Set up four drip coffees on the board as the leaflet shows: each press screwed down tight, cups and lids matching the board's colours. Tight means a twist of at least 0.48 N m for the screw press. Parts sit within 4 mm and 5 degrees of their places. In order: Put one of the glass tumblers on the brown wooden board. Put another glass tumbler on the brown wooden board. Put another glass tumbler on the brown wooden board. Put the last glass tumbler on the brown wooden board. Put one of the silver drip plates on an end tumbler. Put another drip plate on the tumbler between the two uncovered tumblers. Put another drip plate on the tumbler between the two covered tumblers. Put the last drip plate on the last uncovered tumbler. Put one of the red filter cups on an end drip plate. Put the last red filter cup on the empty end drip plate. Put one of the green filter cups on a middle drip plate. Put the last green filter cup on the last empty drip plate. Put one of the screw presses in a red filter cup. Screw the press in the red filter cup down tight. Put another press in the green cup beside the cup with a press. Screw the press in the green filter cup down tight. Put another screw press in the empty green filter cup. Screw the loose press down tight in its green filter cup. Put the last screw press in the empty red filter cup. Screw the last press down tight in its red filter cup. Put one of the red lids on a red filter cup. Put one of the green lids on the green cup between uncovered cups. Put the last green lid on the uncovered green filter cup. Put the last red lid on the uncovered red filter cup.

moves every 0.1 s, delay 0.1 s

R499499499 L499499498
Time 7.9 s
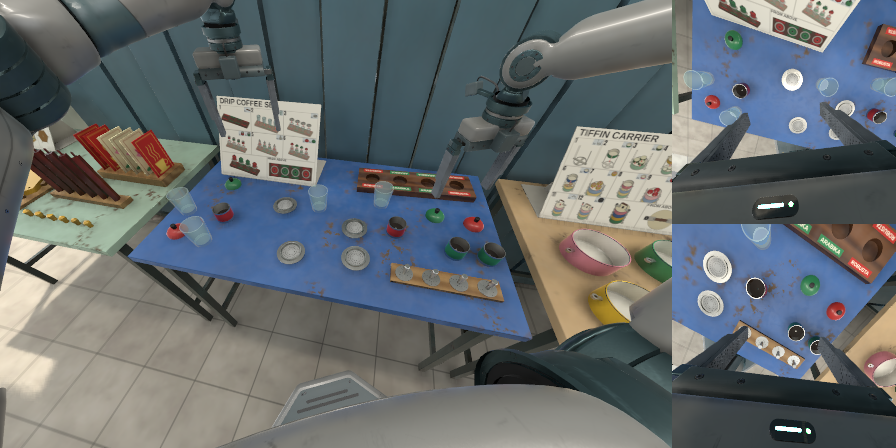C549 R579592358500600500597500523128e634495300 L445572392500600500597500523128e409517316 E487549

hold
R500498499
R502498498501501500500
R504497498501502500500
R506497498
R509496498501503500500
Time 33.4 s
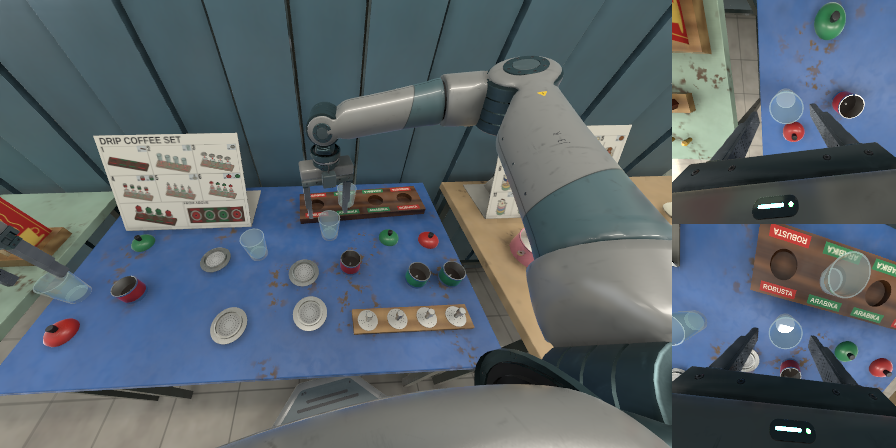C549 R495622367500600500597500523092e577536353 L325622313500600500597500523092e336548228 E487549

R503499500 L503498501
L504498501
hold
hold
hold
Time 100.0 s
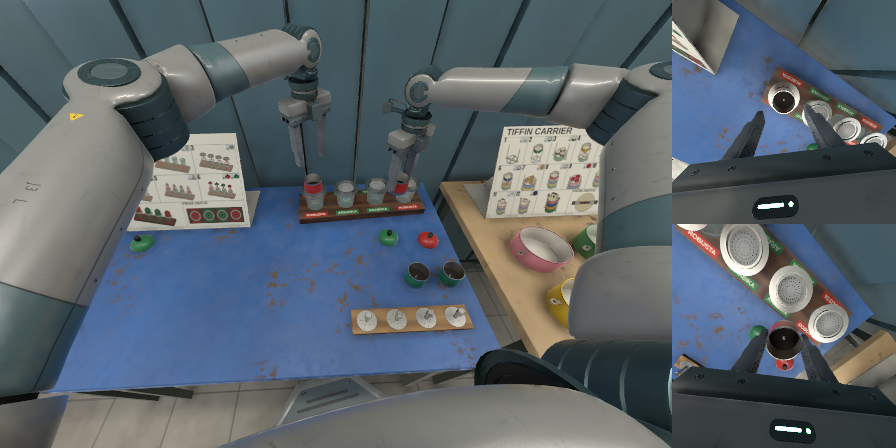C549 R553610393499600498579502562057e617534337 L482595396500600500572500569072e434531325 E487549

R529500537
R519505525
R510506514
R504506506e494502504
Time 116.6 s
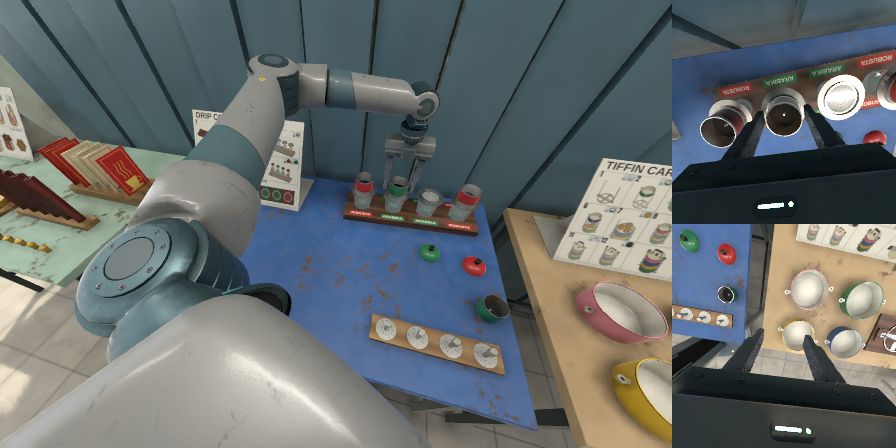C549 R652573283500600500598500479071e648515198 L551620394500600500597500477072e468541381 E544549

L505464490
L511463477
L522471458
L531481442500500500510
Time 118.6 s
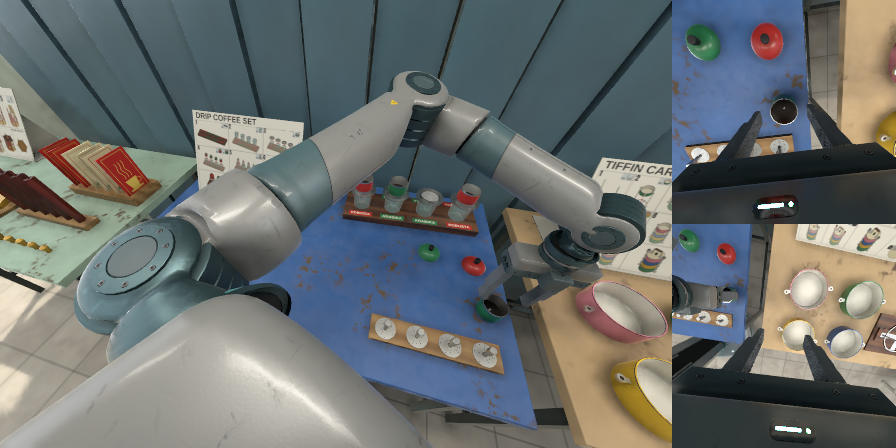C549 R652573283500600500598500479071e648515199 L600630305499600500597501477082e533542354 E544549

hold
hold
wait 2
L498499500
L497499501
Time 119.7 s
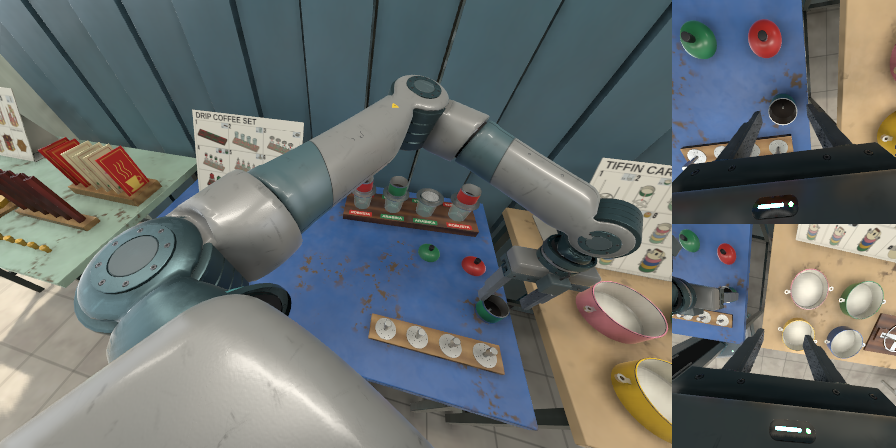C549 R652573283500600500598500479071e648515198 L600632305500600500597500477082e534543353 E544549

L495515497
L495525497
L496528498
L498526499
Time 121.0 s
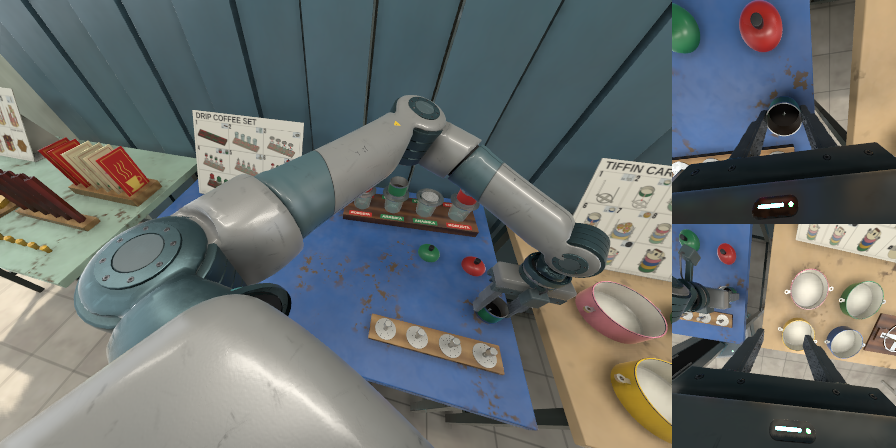C549 R652573283500600500598500479071e648515198 L599644304500600500597500476058e535551353 E544549

L497472511
L493461524
L489454543
L484454559e462473528
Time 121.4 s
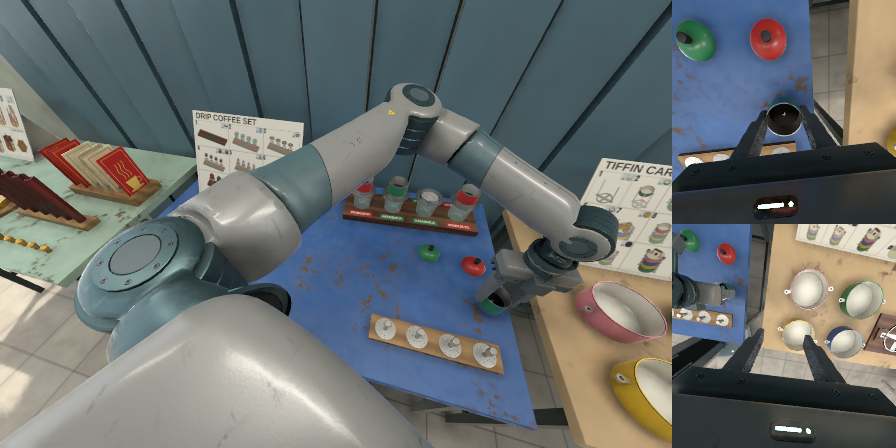C549 R652573283500600500598500479071e648515198 L598635308500600500597500476058e532547355 E544549

L481459571e456476530
L480464577500500500500
L479469579
L480472580
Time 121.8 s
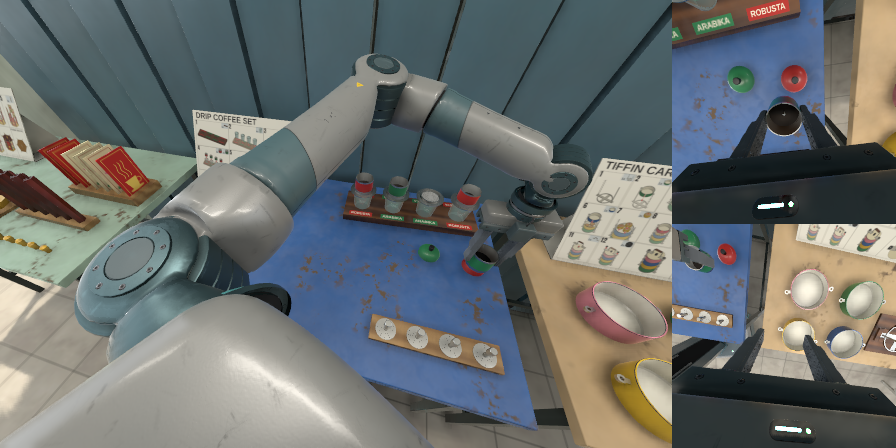C549 R652573283500600500598500479071e648515198 L593622331500600500597500476058e518538365 E544549

L479475582e461492519
L479477582
L478480583
L479483581
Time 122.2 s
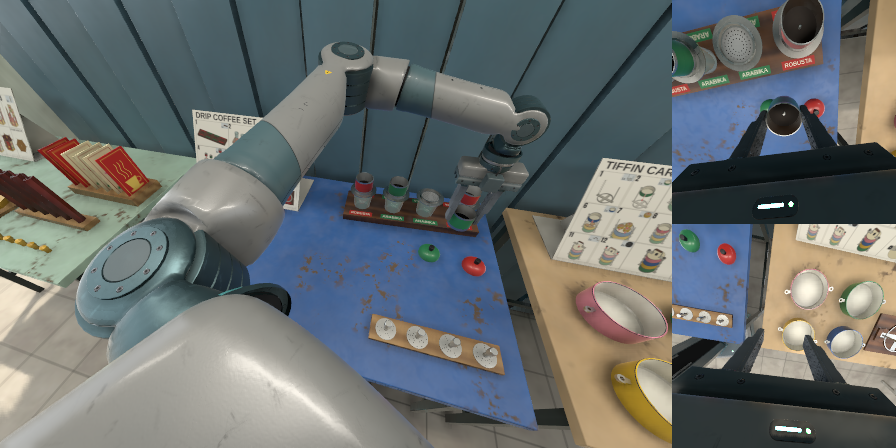C549 R652573283500600500598500479071e648515198 L585613362500600499597500476058e501535373 E544549

L481488574
L483493564e487503505
L487497547
L491500532
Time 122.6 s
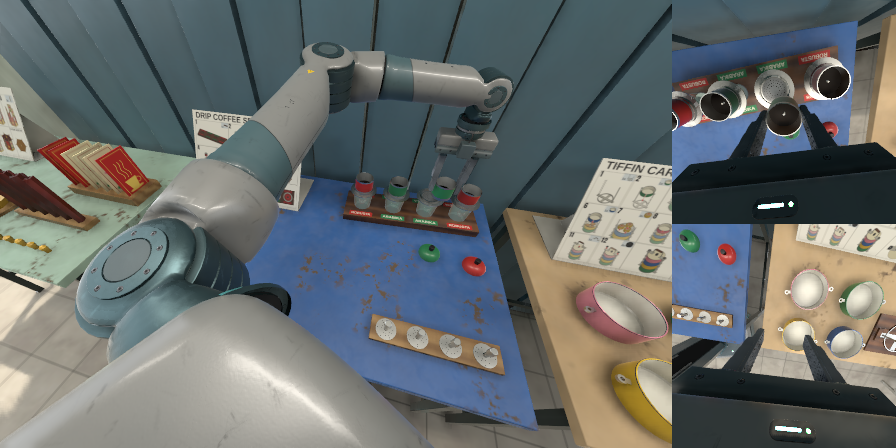C549 R652572283500600500598500479071e648515198 L580610382500600499597500476058e495536375 E544549

L495502518
L497504509
hold
L499501501
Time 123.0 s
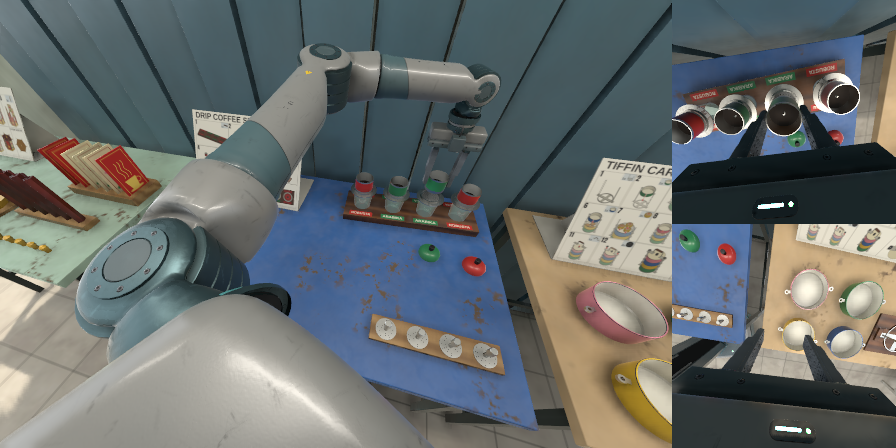C549 R652572283500600500598500479071e648515198 L578611389500600500597500476058e494536376 E544549

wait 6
L500499498
hold
hold
hold
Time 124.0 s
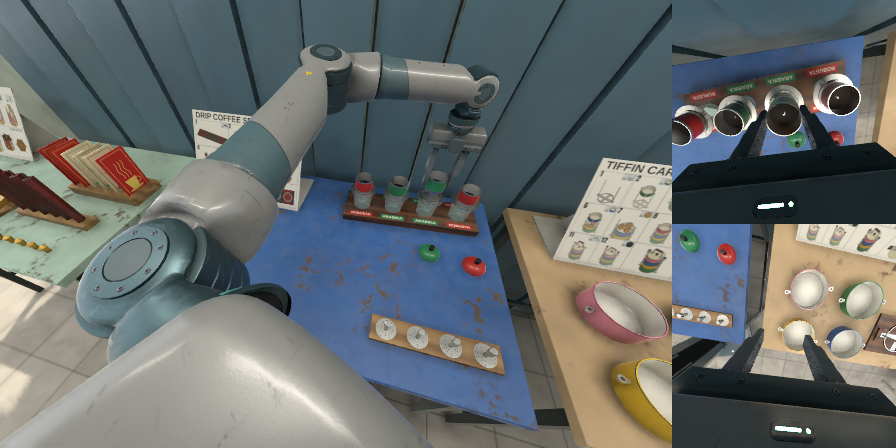C549 R652572283500600500598500479071e648515198 L578611389500600500597500476058e494537376 E544549

hold
L498506499
L498513499
L498519500
L499520500
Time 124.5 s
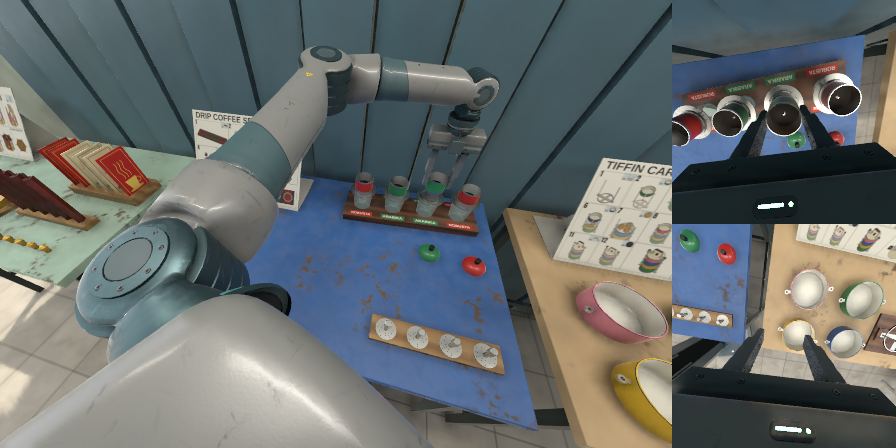C549 R652572283500600500598500479071e648515198 L578614389500600500597500476058e494539376 E544549

L499517500
L499512499
hold
hold
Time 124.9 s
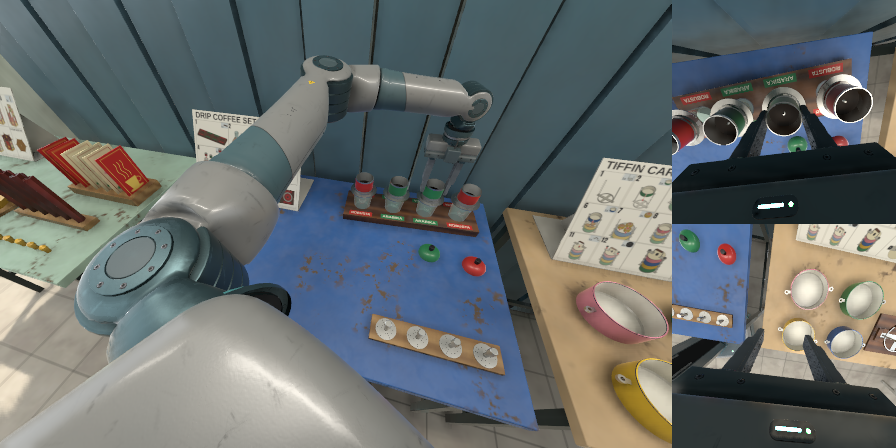C549 R652572283500600500598500479071e648515198 L578619389500600500597500476058e494541376 E544549

hold
hold
L499499500500500500514
hold
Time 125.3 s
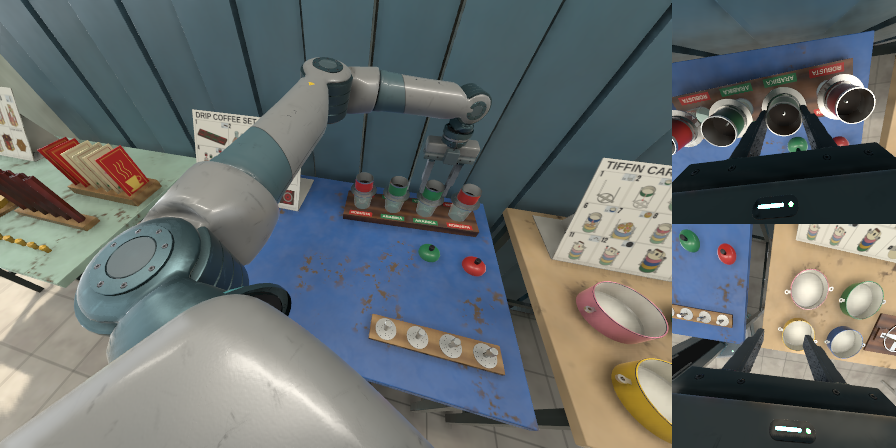C549 R652572283500600500598500479071e648515198 L578620389500600500597500476059e494542376 E544549

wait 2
L499497499
L499492499
L499482499
L499470499e502483497
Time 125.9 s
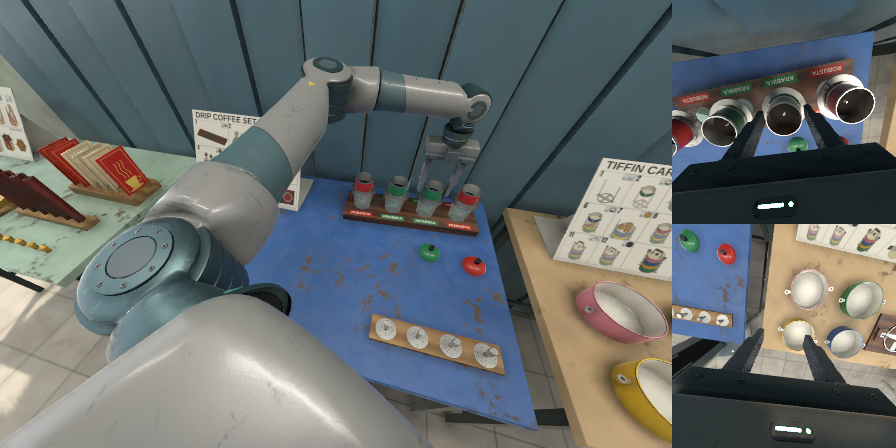C549 R652572283500600500598500479071e648515198 L578619389500600500597500476072e494541376 E544549

L499464493
L500464484
L501472466500499500500
L503481447
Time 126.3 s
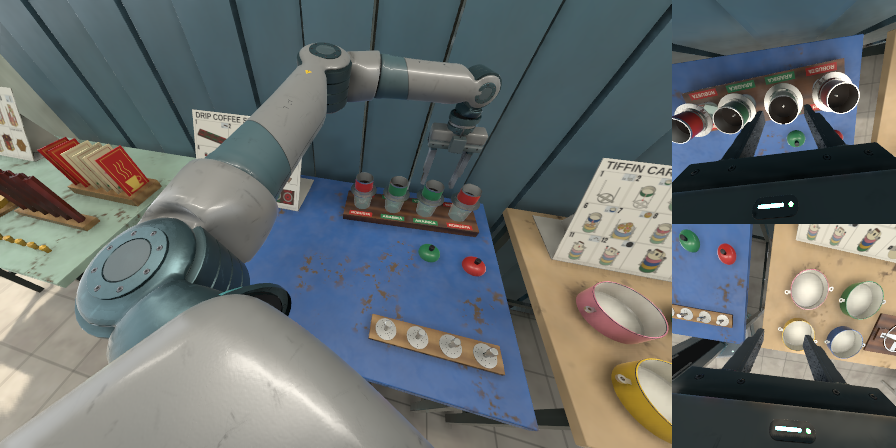C549 R652572283500600500598500479071e648515198 L578610387500600500597500477072e494535376 E544549

L503492431500498500463
L504500423e513492494
L504507419500498500500e519495492
L504511418499498500500e525497490
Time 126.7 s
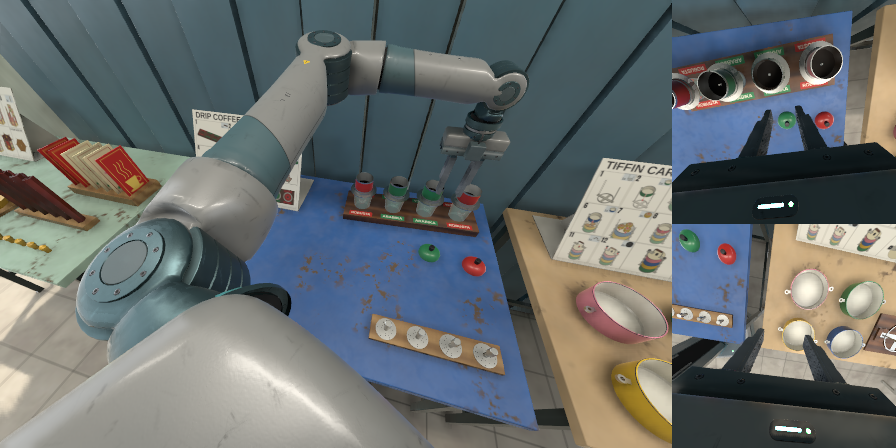C549 R652572283500600500598500479071e648515198 L580605368500600501598500478035e495531375 E544549

L504514417e530501488
L504516418499498500500e533502486
L504518419e538504483
L503519419499498500500e541505480
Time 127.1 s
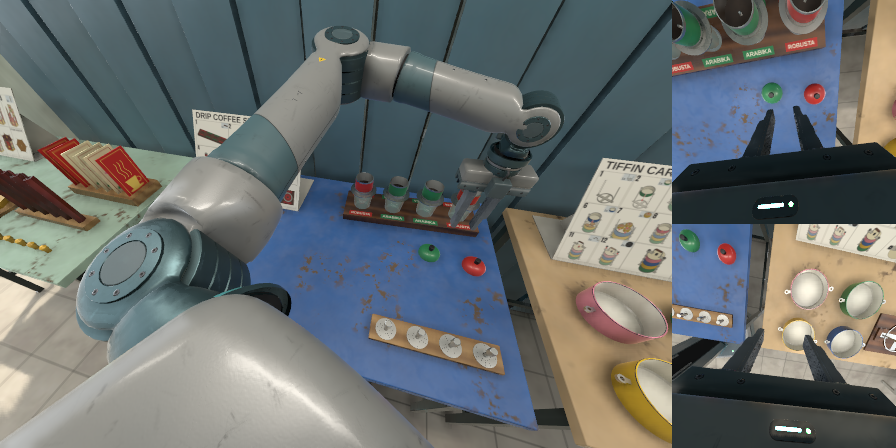C549 R652573283500600500598500479071e648515198 L582610341500600501598500480035e503530371 E544549

L503520420
L503521420499498500500
L504522421
L504523421499498500500
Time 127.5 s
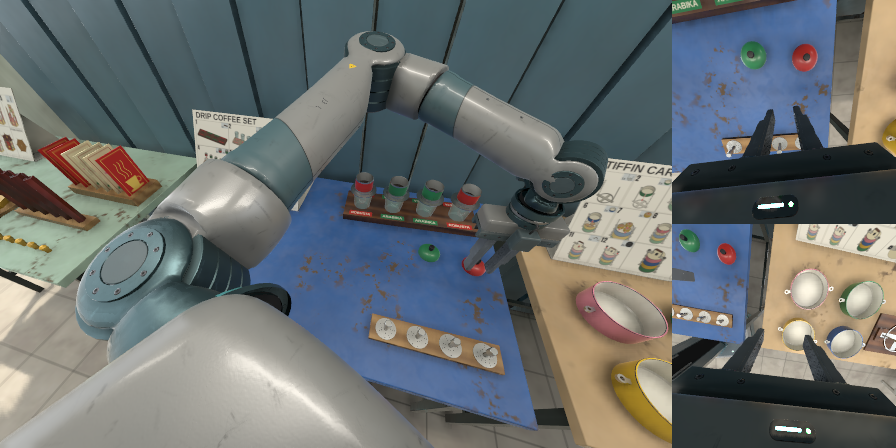C549 R652572283500600500598500479071e648515198 L584617314500600501598500482035e517531364 E544549

L503524424
L503525430e544516464
L502522444499499499500e536512467
L501518460e525511476
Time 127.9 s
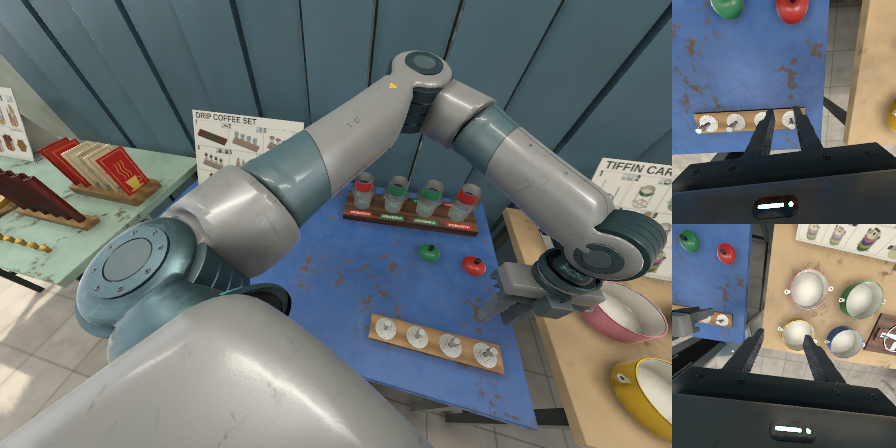C549 R652573283500600500598500479071e648515198 L585625289499600501599501484035e534535352 E544549

L499512477
hold
L499502497
hold
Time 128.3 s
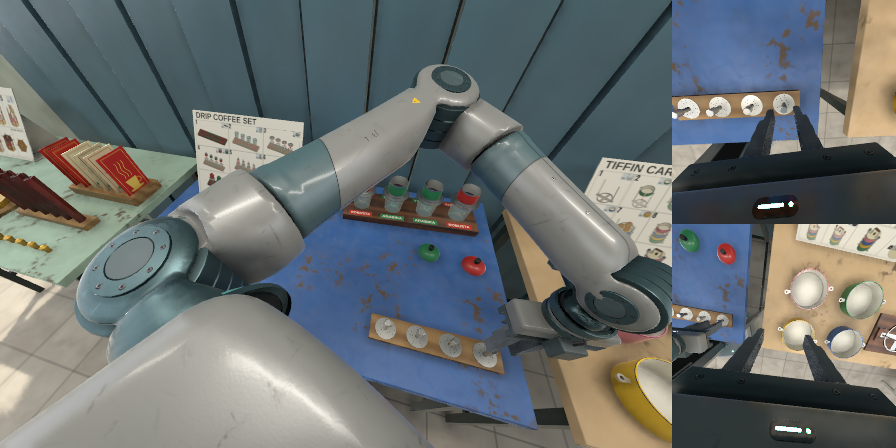C549 R652572283500600500598500479071e648515199 L586630279500600500599500485035e541538346 E544549

hold
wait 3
L498499501
hold
L498499501
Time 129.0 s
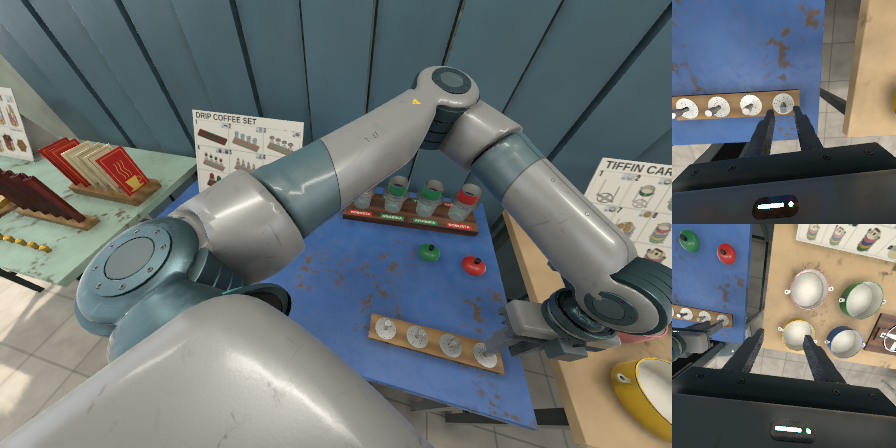C549 R652572283500600500598500479071e648515199 L586630278500600500599500485035e541538346 E544549

hold
hold
L498504500
L498511500
L498521499
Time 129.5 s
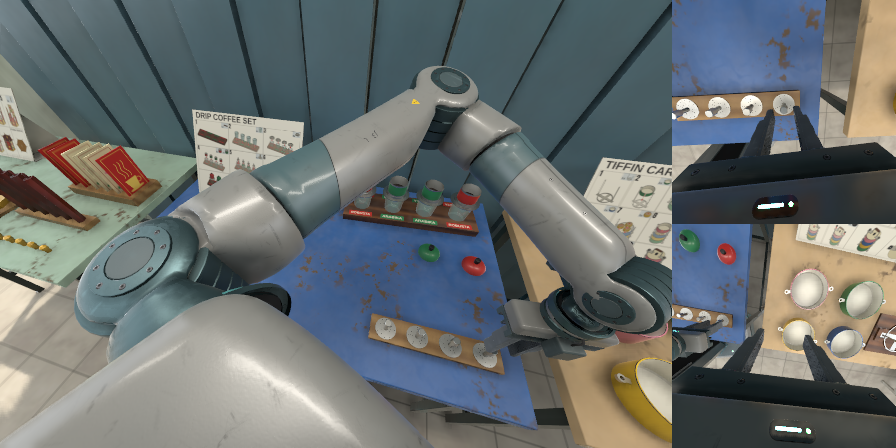C549 R652572283500600500598500479071e648515199 L586631279500600500599500485035e540538346 E544549

L498528499
L498530499
L498527500
L499521500
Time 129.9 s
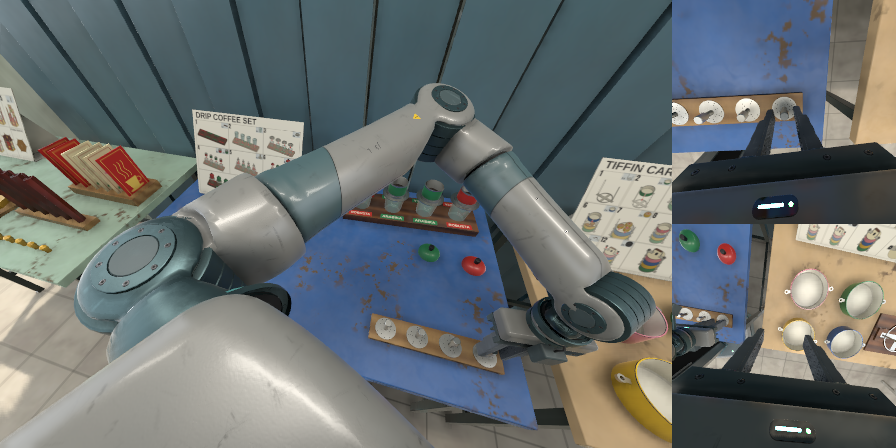C549 R652572283500600500598500479071e648515199 L586640279500600500599500485035e541544346 E544549

L499515500
L499509500
L499503500500500500466
hold
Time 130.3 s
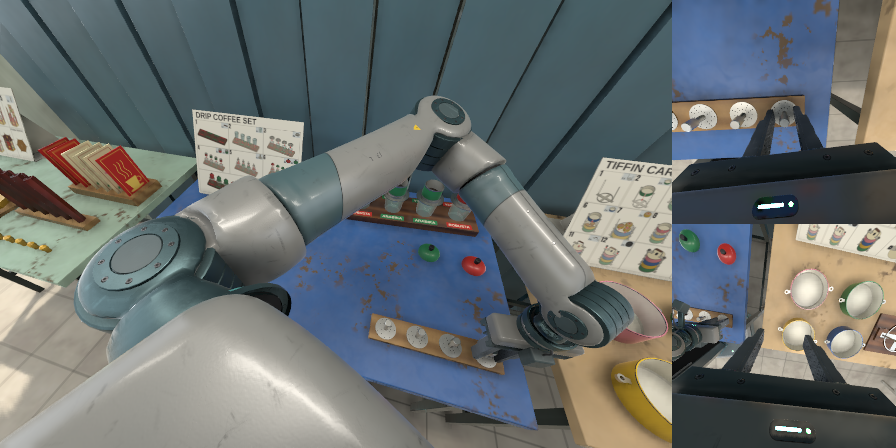C549 R652572283500600500598500479071e648515199 L586645279500600500599500485035e542549345 E544549

hold
hold
L498498500
L498489500
L499478502500499500500
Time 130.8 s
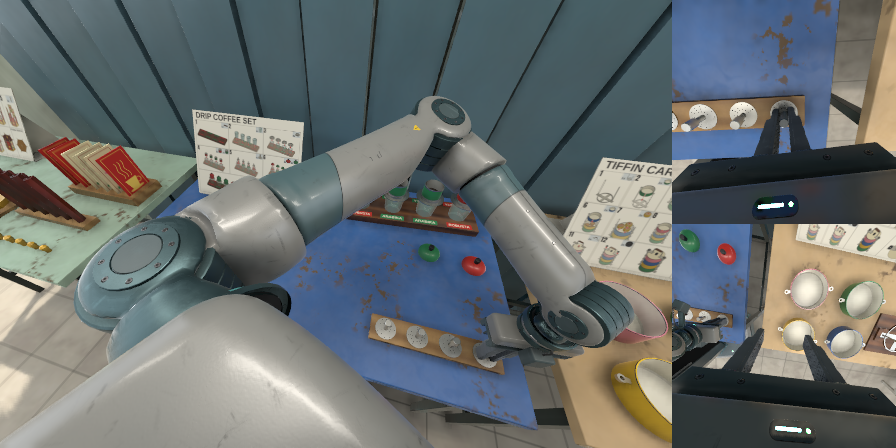C549 R652572283500600500598500479071e648515199 L586645279500600500599500485015e542548345 E544549

L501466510500495500500e492475507
L503460521500490500500e485472514
L506457540500483500500
L509458555500476500500
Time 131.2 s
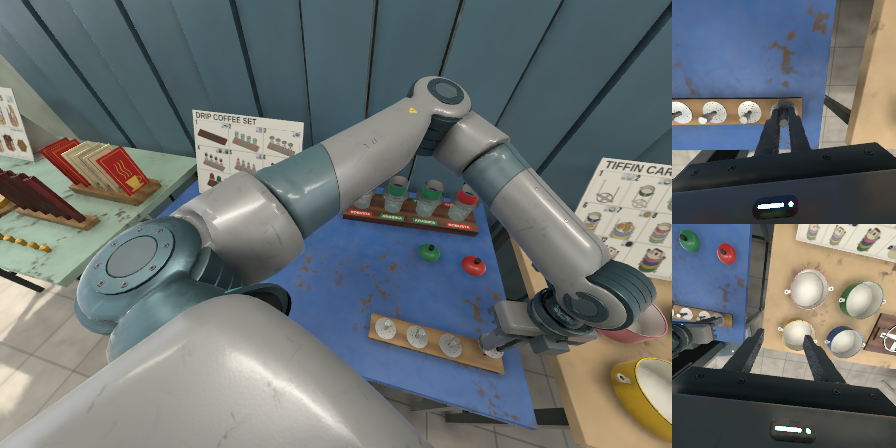C549 R652573283500600500598500479071e648515199 L587633285500600500600500494015e538540349 E544549

L512461568500471500500
L513464574500468500500
L513468577500467500500e466483524
L513470578501466500500
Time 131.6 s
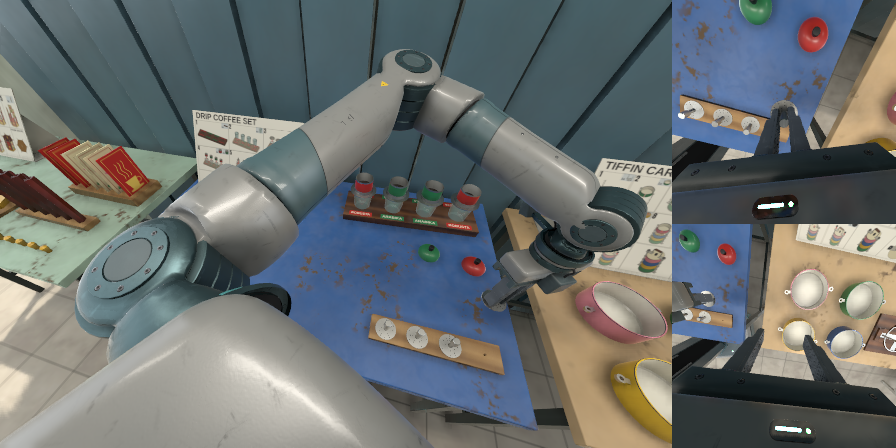C549 R652573283500600500598500479071e648515198 L591622305500600499597500524015e529535357 E544549

L513473579501466500500
L513475579501466500500
L514477580501466499500
L514478581501465499500
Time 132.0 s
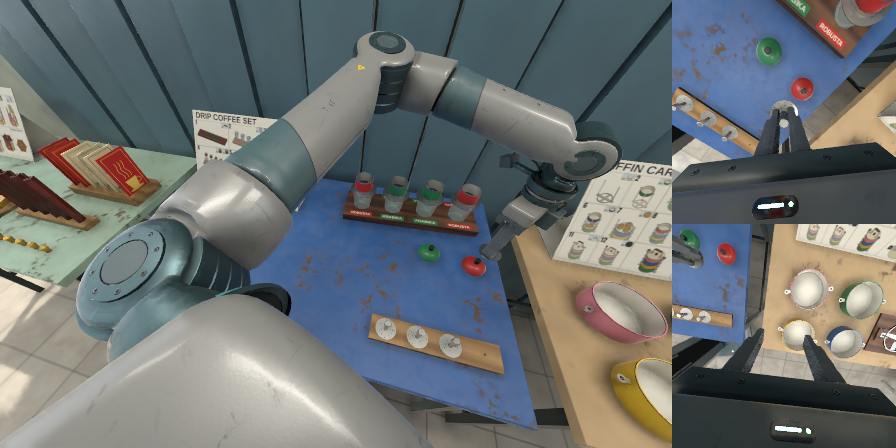C549 R652573283500600500598500479071e648515198 L596612334500600499577501564015e517530364 E544549

L514480581501465499500e495497503
L514481581501465500500
L514484579501466500500
L513487575501468500500
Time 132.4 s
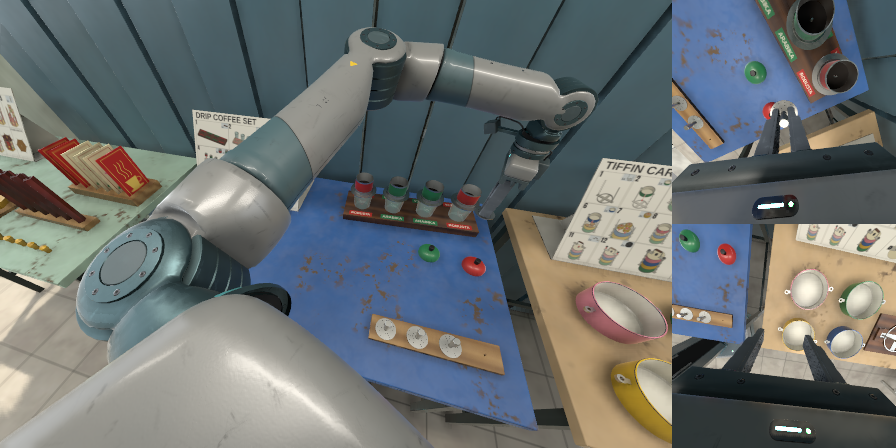C549 R652573283500600500598500479071e648515198 L600607358500600499550501587015e515529365 E544549

L511492565501472499500
L509495553502477499500
L506499537502484499500
L504501524502489500500
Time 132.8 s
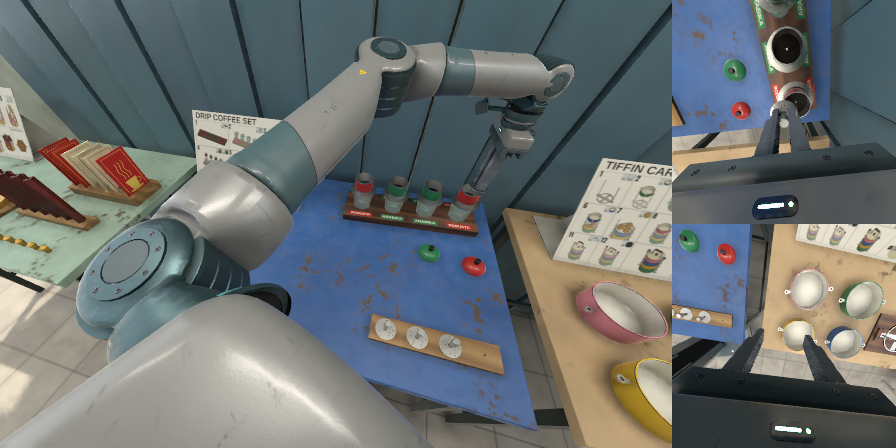C549 R652573283500600500598500479071e648515198 L604604379500600499520501598015e519532363 E544549

L501504513501494500500
L500504507
hold
hold
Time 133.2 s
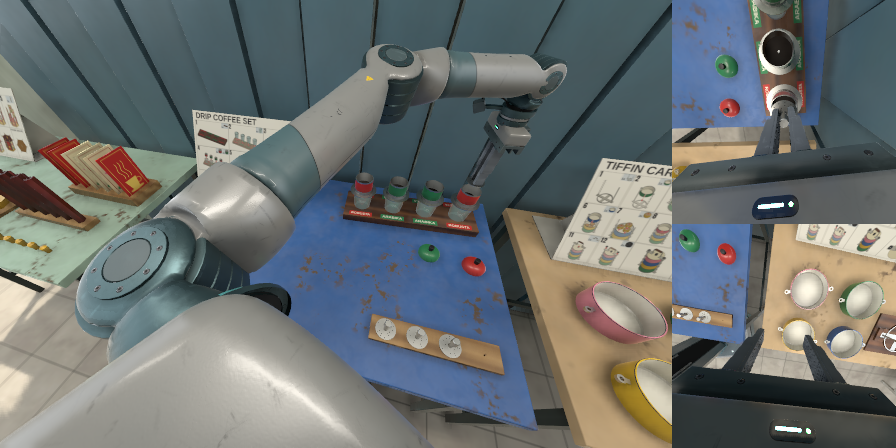C549 R652573283500600500598500479071e648515198 L605605385500600500513500599015e522534361 E544549

hold
L499499499
hold
hold
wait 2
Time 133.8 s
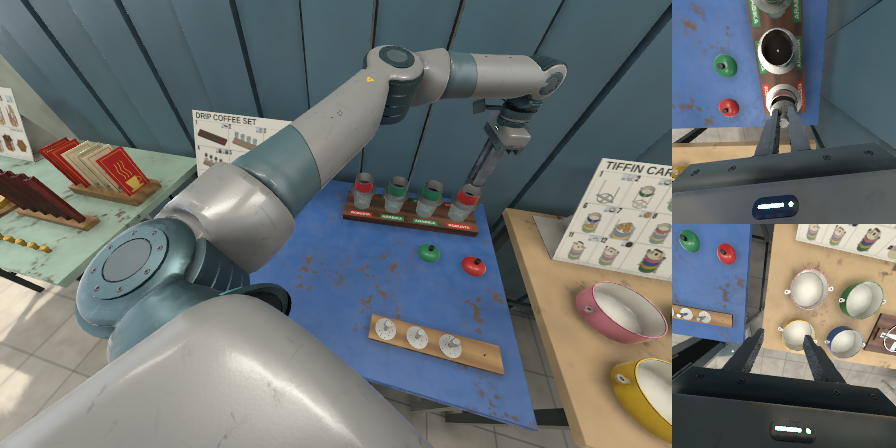C549 R652573283500600500598500479071e648515198 L605606385500600500513500599015e523535361 E544549

L498499499
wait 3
R495500506502500500508
R491502514504501499500
R483507528509502498500
R476512542513503496500
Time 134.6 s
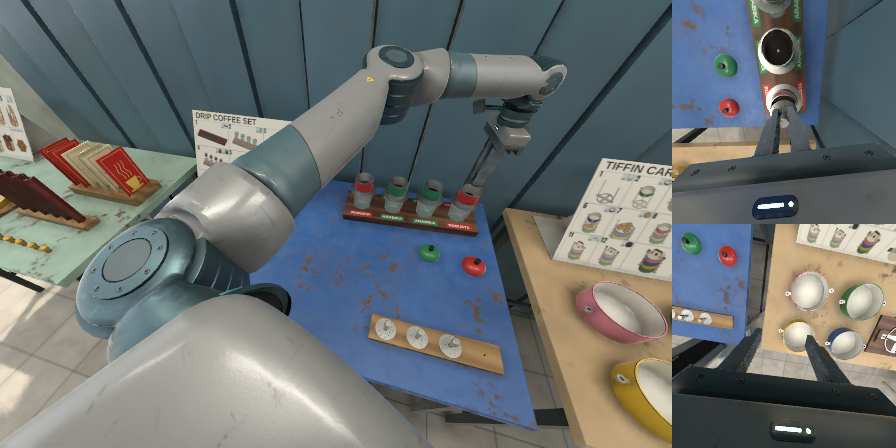C549 R651573284500600502598500479079e648515198 L605606385500600500513500599015e522535361 E544549

R468518556517504495500
R463522566520504495500e500509526
R460526571522505494500
R459527572523505494500
